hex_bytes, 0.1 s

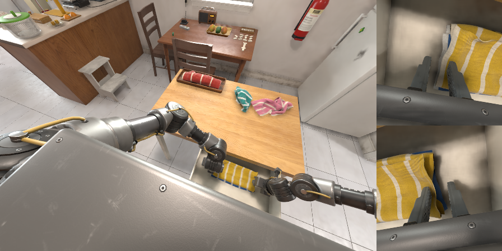R 392 778 107, 4 97 24, 93 5 -36, 28. L 145 777 205, 14 97 21, 93 -6 -37, 28. Base. Camera 1520, 0 84 54, 100 0 0

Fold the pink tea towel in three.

7FF7F7794800800800BF1801804795800800800BCD800800800
